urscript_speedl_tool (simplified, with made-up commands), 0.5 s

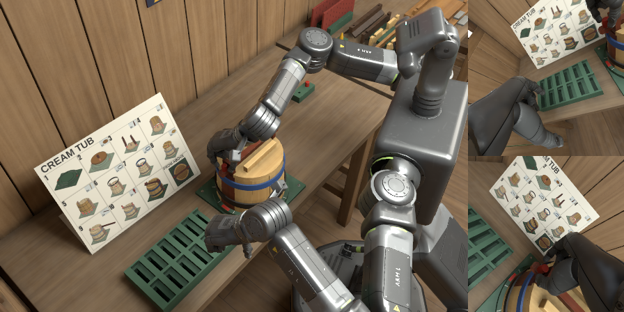R -65 931 798, 0 100 0, -89 0 46, 14, tips 15 26 124, 15 68 125, 7 43 70, -10 41 61, -21 39 56. L -49 914 542, 0 100 0, 89 0 -46, 59, tips 15 4 124, 15 -97 126, 6 -44 74, -10 -40 66, -21 -39 60. Base. Camera 1146, -3 74 67, 100 4 0

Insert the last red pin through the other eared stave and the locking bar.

right: speedl(in_tool([-0.155, 0.012, -0.051, 0.00, 0.00, 0.07]), a=5)
right: rq_move(215)
right: set_thumb([0.000, 0.000, 0.000])
right: set_index([0.001, 0.002, 0.000])
right: set_middle([-0.001, 0.001, 0.003])
right: set_ring([0.000, -0.001, 0.005])
right: set_little([-0.001, 0.000, 0.004])
left: speedl(in_tool([0.000, 0.000, 0.000, 0.00, 0.00, 0.00]), a=5)
left: rq_move(98)
left: set_thumb([0.000, 0.000, 0.000])
left: set_index([0.000, 0.000, 0.000])
left: set_middle([0.000, 0.000, 0.000])
left: set_ring([0.000, 0.000, 0.000])
left: set_little([0.000, 0.000, 0.000])
set_base([0.000, 0.000, 0.000])
